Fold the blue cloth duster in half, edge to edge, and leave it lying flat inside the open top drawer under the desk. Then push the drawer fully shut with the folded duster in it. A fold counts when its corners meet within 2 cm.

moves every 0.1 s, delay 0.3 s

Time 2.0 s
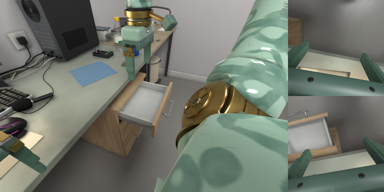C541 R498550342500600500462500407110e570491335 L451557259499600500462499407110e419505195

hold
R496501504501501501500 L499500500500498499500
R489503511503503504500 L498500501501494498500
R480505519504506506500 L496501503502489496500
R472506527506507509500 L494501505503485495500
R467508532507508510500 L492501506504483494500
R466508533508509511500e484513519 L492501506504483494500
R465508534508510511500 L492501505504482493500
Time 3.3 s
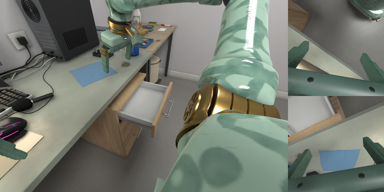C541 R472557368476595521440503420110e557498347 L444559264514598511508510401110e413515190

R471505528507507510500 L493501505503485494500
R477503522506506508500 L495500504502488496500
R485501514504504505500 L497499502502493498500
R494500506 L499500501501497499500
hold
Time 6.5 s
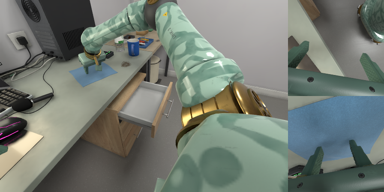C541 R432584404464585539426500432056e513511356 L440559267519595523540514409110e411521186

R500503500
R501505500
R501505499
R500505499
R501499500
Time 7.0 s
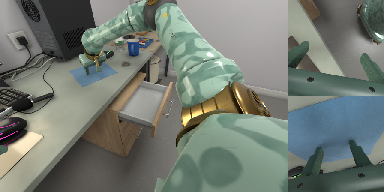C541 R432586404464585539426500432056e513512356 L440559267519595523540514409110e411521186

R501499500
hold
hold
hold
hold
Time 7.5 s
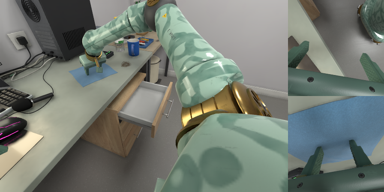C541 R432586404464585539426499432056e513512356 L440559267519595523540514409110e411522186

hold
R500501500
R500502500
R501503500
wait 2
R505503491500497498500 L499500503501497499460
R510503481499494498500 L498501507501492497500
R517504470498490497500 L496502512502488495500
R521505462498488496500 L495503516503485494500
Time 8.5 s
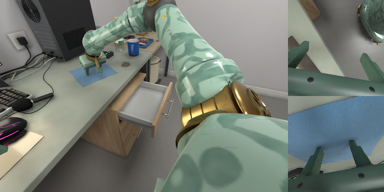C541 R432586403463585538427499431056e514512356 L440559267519595524541514410105e411522186

R522505458497486495500 L494503516504483494500
R521506455497485494500 L493503516504482494500
R517506454497485494500 L493503517504483493500
R512507452497486494500 L494503517503483493500
R505507451497487495500 L494503517503483494500
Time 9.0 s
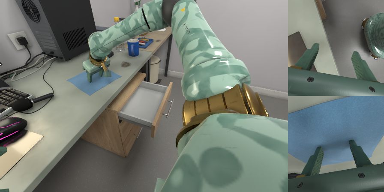C541 R440586384460588527444499417056e528509357 L437561275521592534566513426070e410528188

R499507452498489495500 L493503517504483494500
R493507452499490495500 L492504517504483493500
R488507452499490495500 L492504516504483493500
R486508453499491496500e471489491 L493503516503483494500
R485508455499491496500e470492491 L493503516503483494500
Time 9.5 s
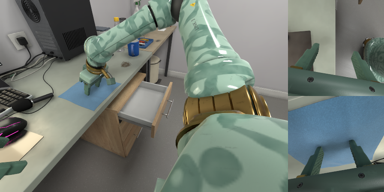C541 R441586359461591515462499407056e528505355 L434563284520587546586507450070e409534190

R488508463499493497500 L494502513503486495500
R491508473499495497500 L495502510503490496500
R495508485500497498500
hold
hold
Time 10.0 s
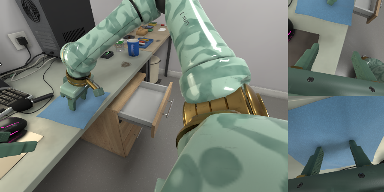C541 R435586340463592509475499403056e516500351 L430565291515582555597500475070e410539192

R501508499
hold
hold
hold
L499500501
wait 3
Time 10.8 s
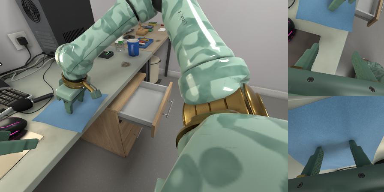C541 R434586338463592508476499403056e515499351 L430565291514582556597500475070e410539192

R501502499 L498501505
R501496500500499498500 L497502509
R500489503501493497500 L497503511
R500484505502487497500 L498502511
R501487508503479495500 L496502513
R502493510504474493500 L495504516
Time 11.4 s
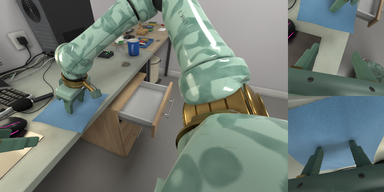C541 R435585338464593508477499403056e516499350 L430565293514582556597500475070e411539194

R502497512504471492500 L495505519
R502496512504470493500 L495505521500501501500
R502497512504470493500 L495505521
R502497512505470493500 L496505520
R502496513505470492500 L498505520500500500500
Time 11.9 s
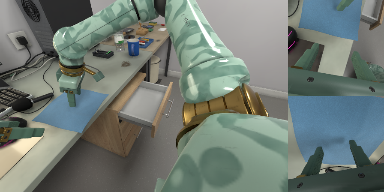C541 R435580343473596500520505402056e517504354 L427567302515582555597500475070e414539203

R503496513505470492500 L499506520
R503496513504470492500 L500506520
R503496513504470493500 L500505519
R502495513504470493500 L501504515
R502496513504471493500 L503504511
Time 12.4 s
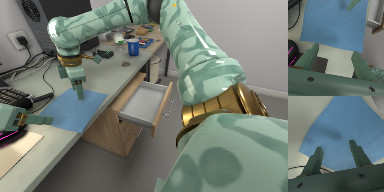C541 R436578350487599496569506428056e513508354 L425571313515582555597500474070e419539213

R502497511504476494500 L503504509
R501497508503483496500 L503503509
R501498504502491498500 L503501506
R501499502501497499500
hold
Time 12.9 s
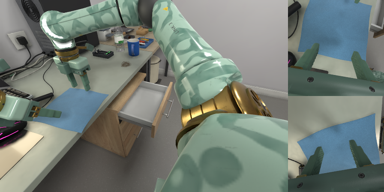C541 R437577357500600499595500469056e508509353 L426573320515582555597500474070e423540219

hold
hold
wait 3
R500503500500500501474 L500503499500501500460
R500507501 L500508499
R500511502 L499513499
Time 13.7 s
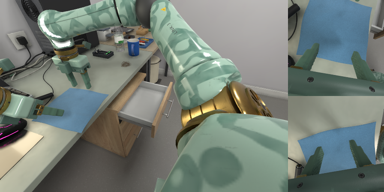C541 R437577358502600500596499473056e507509353 L427573321515582555597500474070e423540219

R500513503500501501500 L499517499
R500514502 L499518499501501500500
R501513502 L500518500
R501511500 L500514499
R501509500 L500511499
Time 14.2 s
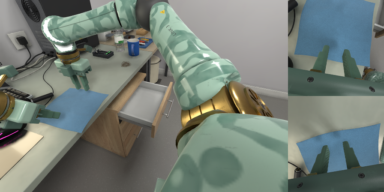C541 R437582359500600500596500473030e507512354 L426580321515582555596500473030e423544219

R500507500 L500507499
R500506500e500506503 L501506500
L501503500
hold
hold
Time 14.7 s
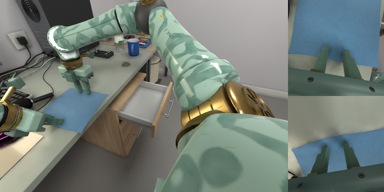C541 R437587359500600500596500473030e506514355 L426586321516582555596500472030e423548218

R500503499500500500490 L500503499499500499490
R500503499500500500490 L500503499499500500490
R500503499500500500490 L500503498499500500490
R500503498500500500490
R500503498500500500495 L500503498
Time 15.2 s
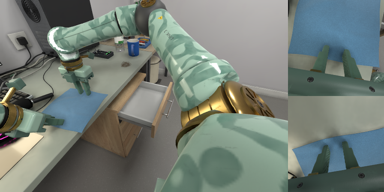C541 R436587359500600500596500473020e506515355 L426586321516582556596500472030e422548218

R500503498500500500495 L500502498499500500490
R500500499 L500500499499500500490
R500497499 L500496499499500500493
R501492500 L501491499500500500495
R501487500 L501487499
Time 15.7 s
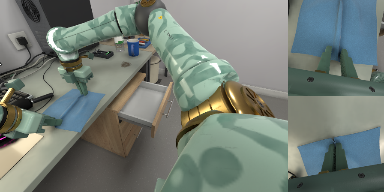C541 R436587358500600500596500473003e506514355 L426586320516582555596500472010e422548218

R501490499 L501490500
hold
hold
R500499500
R500497500 L500498499
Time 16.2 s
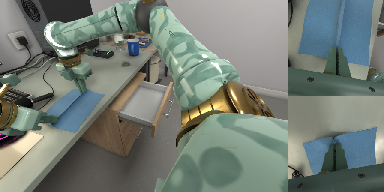C541 R436583358500600500596500473003e507513354 L426582320516582555596500472002e422545218

R498493501500500501500 L498493500500500501500
R495486501500500503500 L495486501500500502500
R492477502501500504500 L493478502501500504500
R490471502502500505500 L490472502502500505500
R488468503502500505500 L488469502502500505500
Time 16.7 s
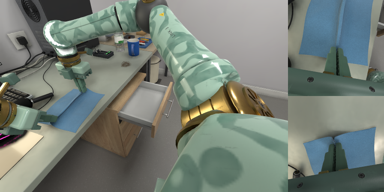C541 R436581358499600500596501473003e507512354 L425581320515582555596501472002e422543218

R489469503501500505500 L488469503502500505500
R490470503501500506500 L490470503502500506500
R493473502502500507500 L492473502502500507500
R501488500503500508500 L501488499502500508500
R509504498503500508500 L510504497502500509500e494506492
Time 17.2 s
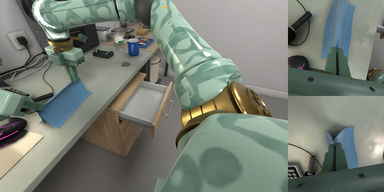C541 R430567360490599502596510473003e507506352 L419566321508581558596510472002e423534219

R516516497503500509500 L517516495503500510500
R520519495503500510500 L520519494503500510500
R523520494502500510500e539522515 L522520493502500509500
R523520493502500508500e534523512 L523520493502500508500
R523522493501500506500e533525510 L523522493501500506500
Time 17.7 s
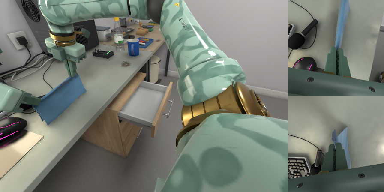C541 R433566359475597508593526473003e521509356 L423565320496579561593526473002e420535215

R523521493501500506500e531524507 L523522493501500505500
R524521493501500505500e530524505 L524521493501500505500
R523520494501500504500 L523520493501500504500
R518517495501500502500 L518517494500500503500
R513512496501500501500 L513512496
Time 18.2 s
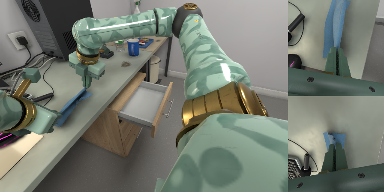C541 R445577356462592511588539474003e538522361 L434577317486575564589539474002e419540214

R508506497 L508506497500500501500
hold
hold
hold
R496494501499499499500 L495494501500500499500
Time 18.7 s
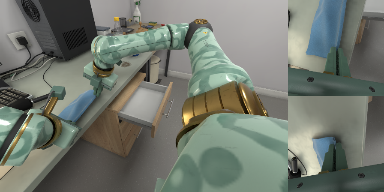C541 R452584354459590512587543475003e545528361 L441583315482574565587543475002e420542214

R490487503499499497500 L490487502499500497500
R484480505499500495500 L484479504499500495500
R480475506499500494500 L480474506499501494500
R477472506498500494500 L477472507499501494500
R476472506498500494500 L476472506498500494500
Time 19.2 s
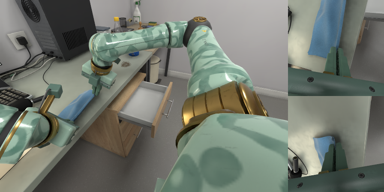C541 R449581355462592510588540475003e539523361 L438580316485575564588540474002e419540214

R476473506499500493500 L476473506498500493500
R476473507499500493500 L476472507498500493500
R476476506499500494500 L476476506499500494500
R476478506499500495500 L476478507499500495500
R478482505499500496500 L477483506499500496500
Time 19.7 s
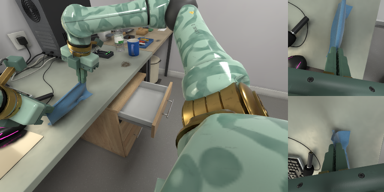C541 R437567358474596507593527474003e521509356 L426566319495579561592528472002e420534215

R479485506499500497500e471499490 L479485506499499497500
R483489505500501498500 L483489505499499498500
R488493503500501499500 L488492504500500499500
R494496501500500499500 L494495501
hold
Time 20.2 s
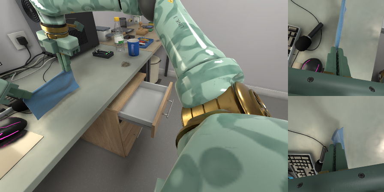C541 R425558362482598505595519474003e505505350 L414557323501581559594519472002e425528221

hold
hold
hold
hold
hold
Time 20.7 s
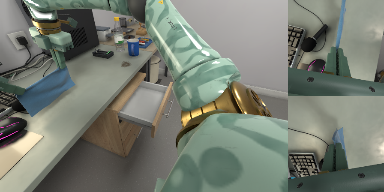C541 R422557362483599504595517473003e503505349 L412556324502580559594518472002e426528222

hold
hold
hold
hold
hold
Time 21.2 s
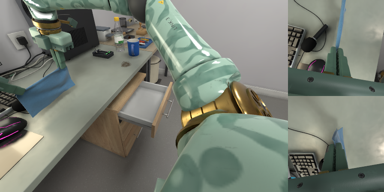C541 R422557362483598505595517473003e503505349 L412556324502580559594518472002e426528222

R502503499500500501500 L501504499
R503509499501500502500 L503510499501499501500
R506515498501500503500 L506516499501499502500
R509518498501500503500 L509518498501500502500
R515513497501500504500e521509512 L514514495501500503500
R520507495501501504500 L519508494501500504500
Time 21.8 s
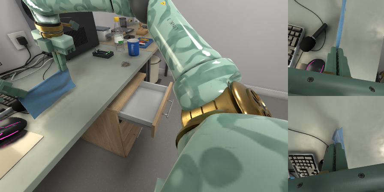C541 R424560362481598505594520473003e506506351 L413560323500580560594520473002e424531221

R523503493501500505500 L523504493501500505500
R524503493502500505500 L525503493501500505500
R525507492502500505500 L525506492501500506500
R526510492501500506500 L527509492502500506500
R527513493501500506500 L527513492502500506500
